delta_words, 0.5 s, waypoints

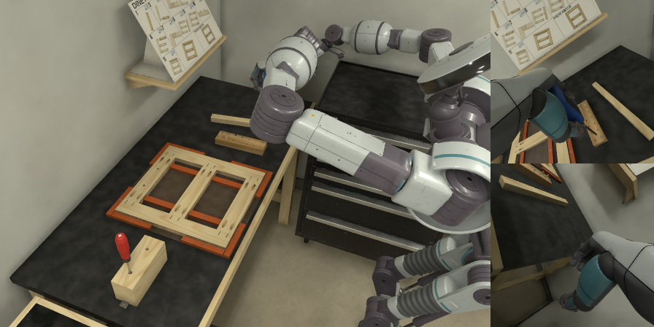R 303 1072 1859, -16 97 20, -95 -9 -30, 65, tips 21 15 153, 30 100 155, 6 100 155. L 114 859 1395, -1 100 4, 93 2 -37, 35, tips 23 -30 153, 29 -87 155, 6 -85 153. Base. Camera 1154, 2 66 75, 100 -3 0

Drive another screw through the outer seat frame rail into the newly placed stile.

R right 0t500500500m500501500 L left 3 down 15 away 1 tipaway 0 close 15t500462487i501523493m500516494 B500500500
